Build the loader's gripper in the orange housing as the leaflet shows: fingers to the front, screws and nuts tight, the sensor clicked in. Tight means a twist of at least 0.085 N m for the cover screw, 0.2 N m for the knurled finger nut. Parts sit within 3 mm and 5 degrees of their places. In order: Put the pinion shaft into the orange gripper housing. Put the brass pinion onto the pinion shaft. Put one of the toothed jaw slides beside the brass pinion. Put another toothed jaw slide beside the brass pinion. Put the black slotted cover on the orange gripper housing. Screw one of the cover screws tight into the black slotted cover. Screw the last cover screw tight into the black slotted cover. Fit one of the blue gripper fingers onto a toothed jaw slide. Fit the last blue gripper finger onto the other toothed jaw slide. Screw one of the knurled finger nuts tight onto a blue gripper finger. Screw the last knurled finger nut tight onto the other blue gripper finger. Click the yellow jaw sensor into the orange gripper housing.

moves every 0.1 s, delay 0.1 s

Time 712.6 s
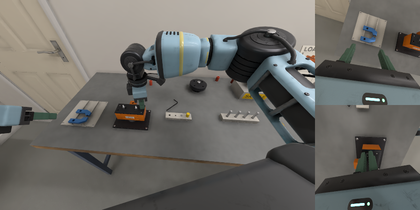C548 R484591333501600501517501401015e558528314 L401575305501581559600500499066e360533208 E486547

hold
R500500501500496500500
R500500500500478500500
R500500500500458500500e501501500
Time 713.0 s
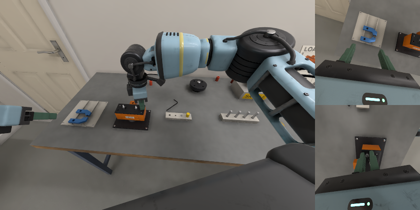C548 R484591333501600501523501403013e558528314 L401575305501581559600500499066e360533208 E486547

R500500500500447500500
R500499500500445500500 L500500500
R500500500500445500500
R500499501500446500500
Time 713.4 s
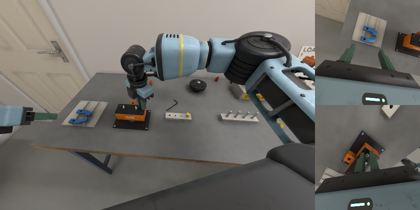C548 R484592333501600501578500437013e558530314 L401576305501581559600500499066e360533208 E486547

R500500500500446500500
R500500500500445500500
R500500500501445500500e502501500
R500500500500445501500
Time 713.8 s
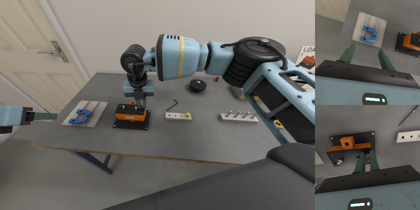C548 R485591333502600501597498523013e558532315 L401576305501581559600500499066e360533208 E486547

R500500500500445500500
R500500500500446500500
R499500500500446500500
R500500500500449500500
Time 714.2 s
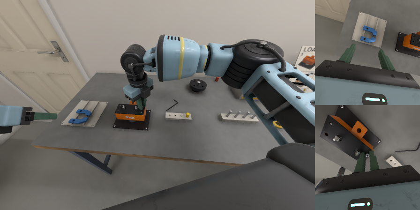C548 R484591333501600501559498581013e558534315 L401575305501581559600500499066e360533208 E486547

R500500500500467500500
hold
hold
hold
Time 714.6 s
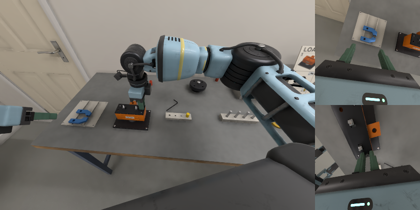C548 R484591333501600501514499599013e558535315 L401575305501581559600500499066e360533208 E486547

R500500500500478500500e500499500
R500500500500455500500
R500500500500446500500
R500500500500446500500
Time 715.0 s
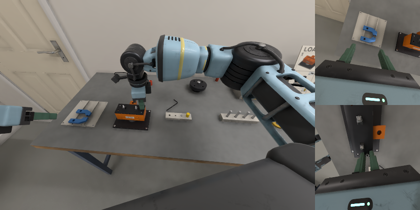C548 R484591333501600501473499596013e559535315 L401575305501581559600500499066e360533208 E486547

R500500500500445500500e500502500
R500499500500445500500
R500499500500446500500
R500500500500446500500
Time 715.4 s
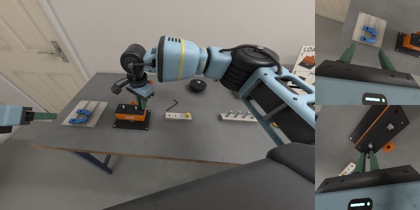C548 R484591333501600501417500555013e559536315 L401575305501581559600500499066e360533208 E486547

R500500500500445500500
R500500500500445500500e500500500
R500500500500445500500
R500499500500446500500
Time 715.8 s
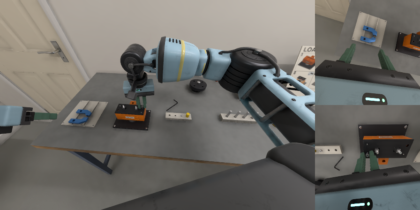C548 R484591333501600501402502478013e559538315 L401576305501581559600500499066e360533208 E486547

R500500500500446500500
R500500501500449500500
R500500500500467500500
R500500500
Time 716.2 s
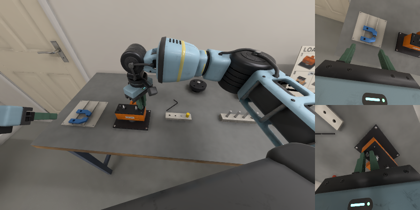C548 R484591333501600501446502416013e559539316 L401576305501581559600500499066e360533208 E486547

hold
hold
R500500500500500500487
hold
hold
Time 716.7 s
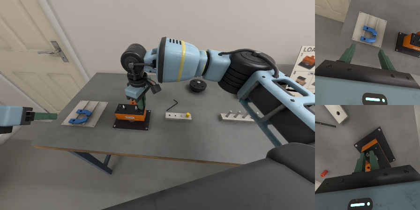C548 R484591333501600501456501410009e559539316 L401576305501581559600500499066e360533208 E486547

hold
R500500500500512500500
R500500500500533500500e499496500
R500500500500548500500
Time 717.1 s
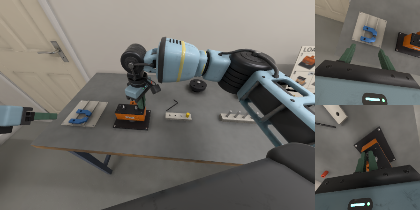C548 R484591333501600501450502413009e559539316 L401576305501581559600500499066e360533208 E486547

R500500500500553500500
R500500500500553500500
R500500500500553500500
R500500500500553500500
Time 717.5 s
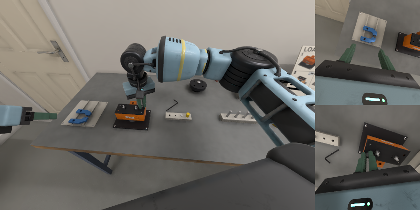C548 R484591333501600502402502479009e559537315 L401575305501581559600500499066e360533208 E486547

R500500500500554500500e501494499
R500500500500554500500
R500500500500553500500
R500500500500553501500
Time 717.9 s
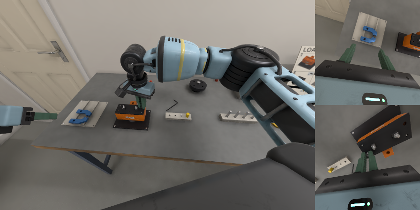C548 R485591333502600502417501555009e558536315 L401576305501581559600500499066e360533208 E486547

R500500500500554501500
R499500500500554500500
R499500500500553500500
R499500500500541500500
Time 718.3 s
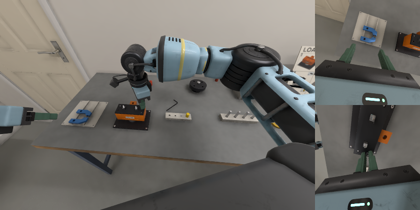C548 R485591333501600501471499596009e559536315 L401576305501581559600500499066e360533208 E486547

R499500500500521500500
hold
hold
R499500500500521501500
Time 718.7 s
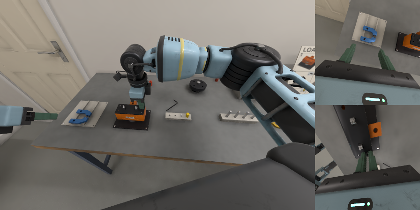C548 R485591333502600501509499600009e558535315 L401576305501581559600500499066e360533208 E486547

R499500500500543501500e502494499
R499501500500552500500
R499501500500553500500
R499501500500554500500
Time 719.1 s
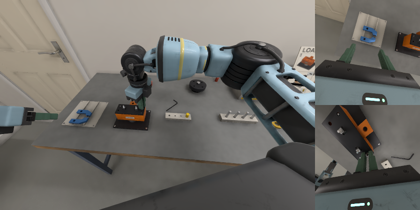C548 R484592333501600501564498577009e558534315 L401577306501581559600500499066e360533208 E486547

R499501500500554500500
R499501500500553500500
R499501500500553500500
R499501500500553500500e499493499
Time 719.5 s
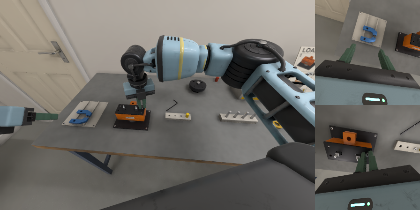C548 R484592333501600501600499509009e558533315 L401576306501581559600500499066e360533208 E486547

R500501500500554500500
R500501500500554500500
R500501500500553500500
R500501500500553500500
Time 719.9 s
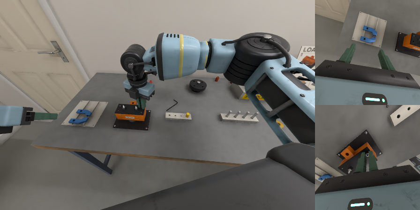C548 R484591333501600501582500443009e558530315 L401576305501581559600500499066e360533208 E486547

R500501500500550500500
R500501500500532500500
hold
hold
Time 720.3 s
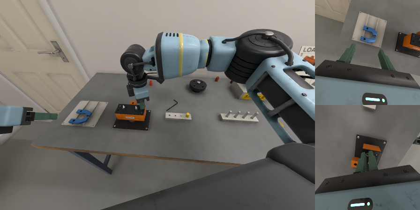C548 R484591333501600502530501405009e558528314 L401576305501581559600500499066e360533208 E486547

hold
R500501500499500500510
R500501500499500500505
hold
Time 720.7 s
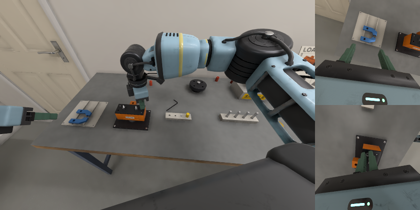C548 R484591333501600501528501404015e558529314 L401576305501581559600500499066e360533208 E486547

hold
R500499500501488500500
R500500500501467500500
R500500500500452500500
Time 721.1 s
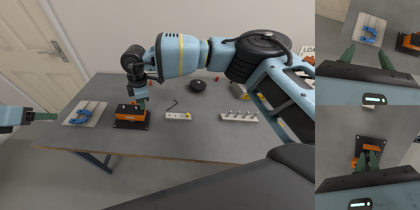C548 R484591333501600501534501406014e558529314 L401576305501581559600500499066e360533208 E486547

R500500501500447500500e500504501
R500500501500446500500
R500500500500446500500
R500499500500447500500
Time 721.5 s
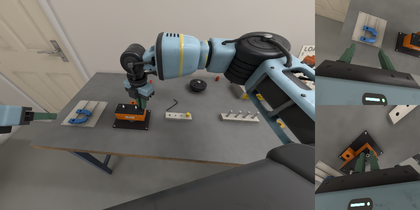C548 R484590333501600501593499463014e558531314 L401575305501581559600500499066e360533208 E486547

R500501500500447500500e501502500
R500500500500447500500
R500500500500446500500
R500501499500446500500
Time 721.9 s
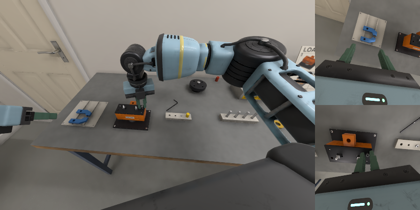C548 R484591333501600501595498531014e558532315 L401576306501581559600500499066e360533208 E486547

R500499500500447501500
R500500500500447500500
R500501500500446500500
R500500500500458500500
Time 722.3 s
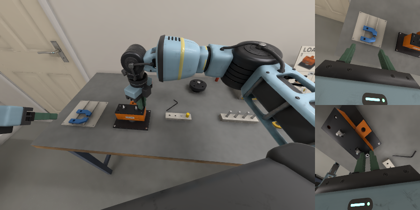C548 R484591333501600501536498593014e558535315 L401576305501581559600500499066e360533208 E486547

R500500500500480500500
R500500500500495500500
hold
hold
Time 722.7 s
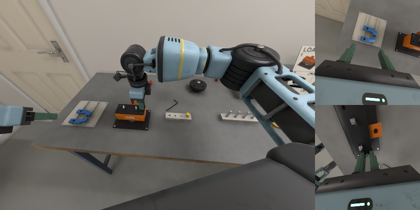C548 R484592333501600501508499600014e558536315 L401576305501581559600500499066e360533208 E486547

R500500500500478500500e499498500
R500500500500456500500
R500500500500447500500
R500500500500447500500
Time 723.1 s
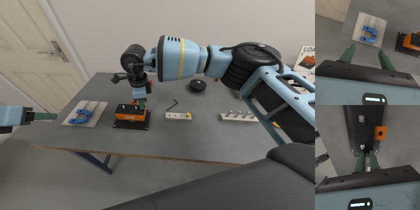C548 R484591333501600501468499595014e559536315 L401575305501581559600500499066e360533208 E486547

R500500500500447500500
R500500500500447500500
R500500500500446500500e500500500
R500500500500446500500
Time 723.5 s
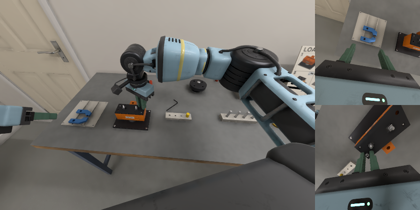C548 R484591333501600501410501544014e559537315 L401575305501581559600500499066e360533208 E486547

R500500500500447500500
R501501500500447500500
R500500500500446500500
R500499500500446500500
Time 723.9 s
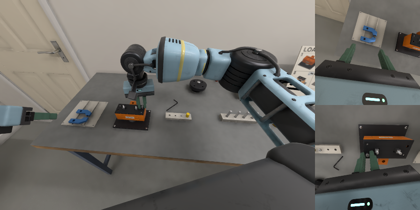C548 R485591333501600501403502477014e559538316 L401576305501581559600500499066e360533208 E486547

R500500500500447500500e500499500
R500501500500451500500
R500500500500469500500
R500499500500488500500
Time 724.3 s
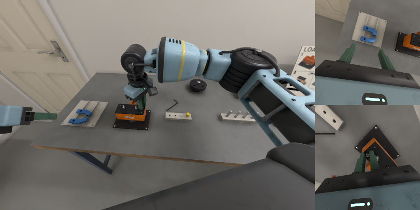C548 R485591333501600501447502416014e559538316 L401575305501581559600500499066e360533208 E486547

hold
hold
R500500500500500500486
hold
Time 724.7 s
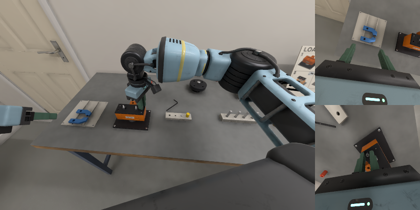C548 R485591333501600501456501410014e559538316 L401575305501581559600500499066e360533208 E486547

hold
hold
R500500500500504500500
R500500500500522500500
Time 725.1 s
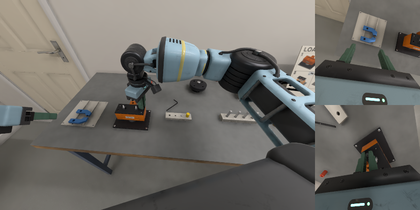C548 R485591333501600501454501411008e559538315 L401575305501581559600500499066e360533208 E486547

R500501500500542500500
R500501500500552500500
R500501500500553500500
R499501500500553500500
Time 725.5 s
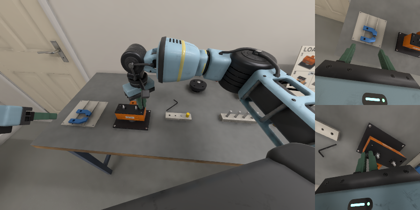C548 R485591333501600501412501452008e559538316 L401575305501581559600500499066e360533208 E486547

R499501500500553500500e500494499
R499501500500554500500
R499501500500554500500
R499501500500553500500
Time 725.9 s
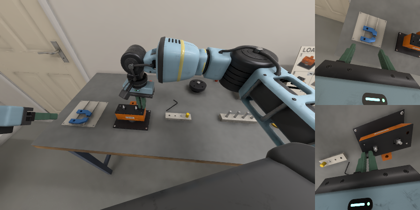C548 R484592333501600501404501529008e559537316 L401576306501581559600500499066e360533208 E486547

R499501500500553500500
R499501500500554500500
R499501500500554501500
R499501500500553501500
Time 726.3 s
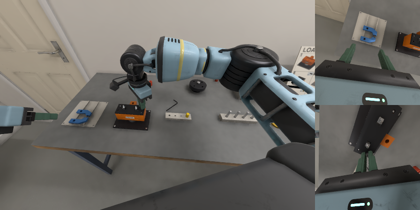C548 R484592333501600501462499592008e558536315 L401576306501581559600500499066e360533208 E486547

R499501500500549500500
R499501500500531500500
R499501500500512500500
hold
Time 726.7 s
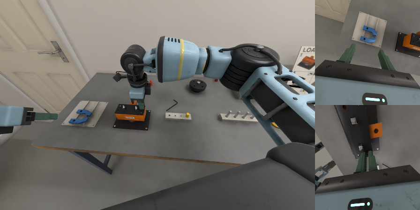C548 R484592333502600501509498600008e558536315 L401576306501581559600500499066e360533208 E486547

hold
R499501500500521501500e500496500
R499501501500543500500
R499501501500552500500
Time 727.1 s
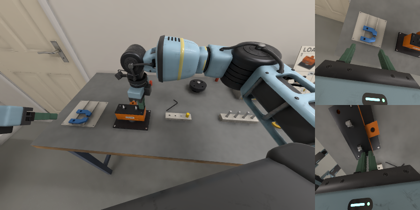C548 R484591333501600501539498592008e558534315 L401575305501581559600500499066e360533208 E486547

R499501501500553500500
R499501501500554500500
R499501501500554500500
R499501501500553500500
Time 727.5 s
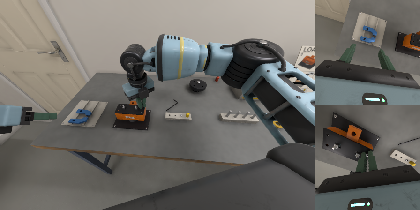C548 R484591333502600501589498546008e558533315 L401575305501581559600500499066e360533208 E486547

R499501500500553500500
R499501500501554500500e500494499
R499501500500554500500
R499501500500553500500
